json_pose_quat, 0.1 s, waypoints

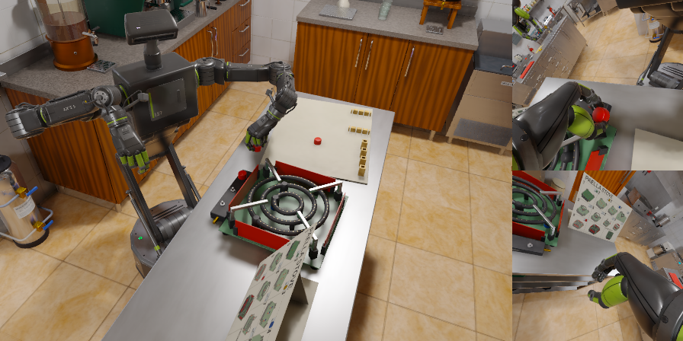R 441 -283 1168, 0 0 -100, 100 0 0, 24, tips 15 28 125, 23 66 125, 6 66 125, -10 40 66, -22 39 59. L 442 183 1033, 0 1 -100, 24 97 1, 26, tips 15 -25 124, 24 -65 125, 6 -66 125, -10 -43 55, -22 -42 51. Base. Camera 1362 -596 1948, -58 49 -65, 63 78 3
{"right": {"position": [0.441, -0.283, 1.168], "rotation": [0.001, 0.708, 0.707, 0.000], "gripper": 0.024, "thumb": [0.015, 0.028, 0.125], "index": [0.023, 0.066, 0.125], "middle": [0.006, 0.066, 0.125], "ring": [-0.010, 0.040, 0.066], "little": [-0.022, 0.039, 0.059]}, "left": {"position": [0.442, 0.183, 1.033], "rotation": [0.001, -0.122, -0.993, -0.003], "gripper": 0.026, "thumb": [0.015, -0.025, 0.124], "index": [0.024, -0.065, 0.125], "middle": [0.006, -0.066, 0.125], "ring": [-0.010, -0.043, 0.055], "little": [-0.022, -0.042, 0.051]}, "base": [0.000, 0.000, 0.000]}

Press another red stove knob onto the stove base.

{"right": {"position": [0.440, -0.283, 1.167], "rotation": [0.001, 0.707, 0.707, 0.000], "gripper": 0.025, "thumb": [0.014, 0.027, 0.125], "little": [-0.021, 0.039, 0.059]}, "left": {"position": [0.474, 0.103, 1.031], "rotation": [0.000, -0.115, -0.993, -0.002], "gripper": 0.011, "thumb": [0.017, -0.048, 0.117], "index": [0.022, -0.054, 0.122], "middle": [0.006, -0.054, 0.121], "ring": [-0.010, -0.043, 0.056], "little": [-0.021, -0.042, 0.051]}}
